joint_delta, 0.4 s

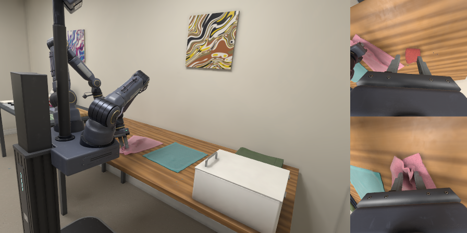R joints -23 71 18 105 -67 60 92, 339 -16 32, 3 -38 -93, -8 92 -38, 31. L joints 10 7 -2 129 -24 32 -15, 358 278 211, 20 -7 -98, 34 94 0, 46. Torso joints 592. Base. Camera -452 -973 550, 79 56 -23, 59 -80 8

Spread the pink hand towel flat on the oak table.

R522444522540504481491500 L490506501506490494526500 B500500500
